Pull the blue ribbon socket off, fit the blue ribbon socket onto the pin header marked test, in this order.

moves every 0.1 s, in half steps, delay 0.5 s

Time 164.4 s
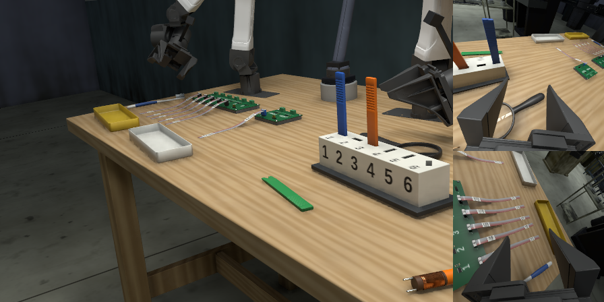C517 R455553637476555420421441483075 L572552497407536504504501600075

hold
L496500506494502500500
L489502518484504498495
L479504535466508495500
L466506557448512492496
L458508575434518488500
L451510585422522486495
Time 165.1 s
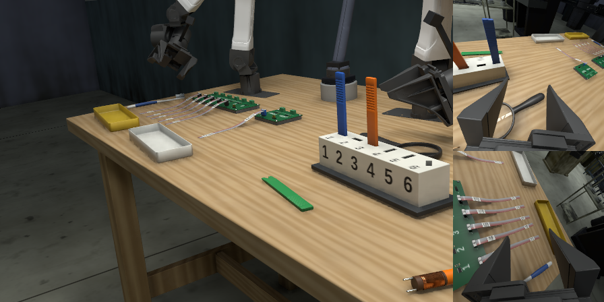C517 R455553637476555420421441483075 L572552497407536504504501600075

L447512590417526481500
L445514592417528479496
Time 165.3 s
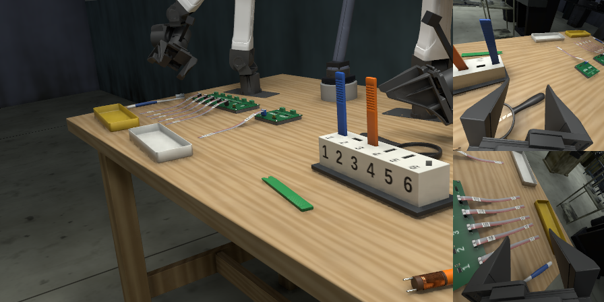C517 R455553637476555420421441483075 L571552498407537503506506600070

L445516594419530478500
L445518596417532475495
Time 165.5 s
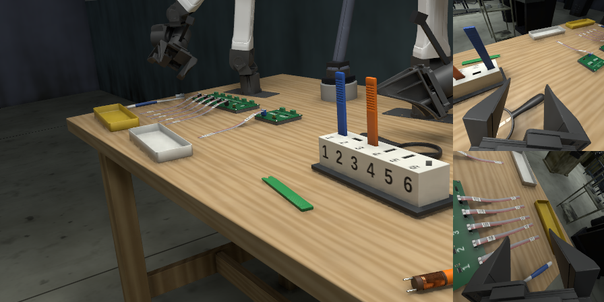C517 R455553637476555420421441483075 L568553504408539501510521597066

L447520594419532474500
L451520593421534472496
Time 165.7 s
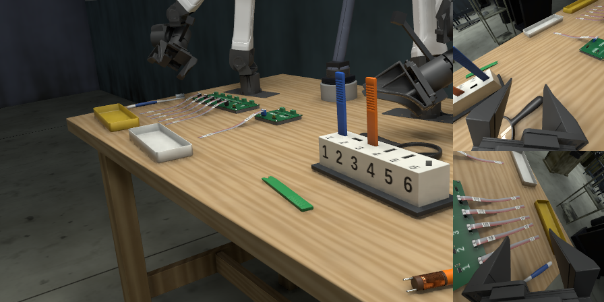C517 R455553637476555420421441483075 L564553511410543497518543588061

L449520594421536472500
L449518594421538470496
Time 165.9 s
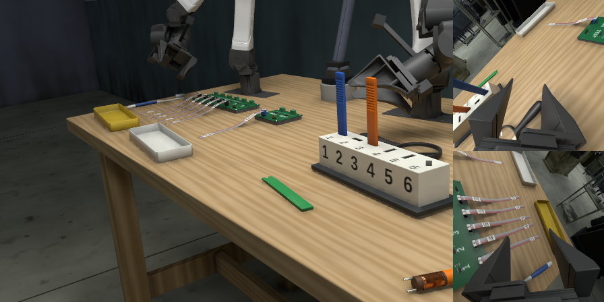C517 R455553637476555420421441483075 L559553519412547494528562573057

L447512596421542470500
L445506596423544470495
